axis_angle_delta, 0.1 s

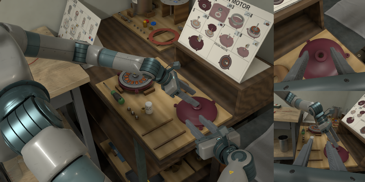R 563 -234 252, 20 95 -26, 98 -20 0, 40. L 742 -25 109, 61 -35 -71, -50 -87 0, 64. Base. Camera 50 -782 1055, 36 66 -66, 84 -54 -8

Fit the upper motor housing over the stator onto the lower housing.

right position: 0.0 0.1 0.0; rotation: -1.00 -0.02 0.08 0.1
left position: 0.1 -0.2 0.0; rotation: -0.54 -0.75 0.39 0.2
base: 0.0 0.0 0.0
